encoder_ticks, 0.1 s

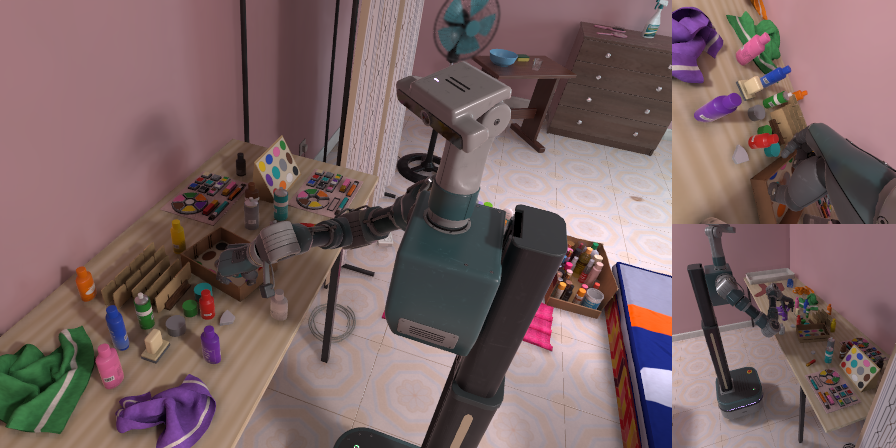R joints 39 25 -56 122 8 -104 30, 486 -41 148, 13 -37 -92, 94 34 0, 25, tips 15 19 124, 15 74 126, 6 43 74, -10 41 66, -21 39 60. Torso joints 700. Base. Camera 56 688 988, 21 -76 -61, -94 -33 9
2490,2329,1416,3438,2142,868,2390,25,15,19,124,15,74,126,6,43,74,-10,41,66,-21,39,60,700,0,0,2048

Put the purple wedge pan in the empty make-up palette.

2476,2334,1407,3429,2127,890,2396,24,15,19,124,15,74,126,6,44,74,-10,41,66,-21,39,60,700,0,0,2048
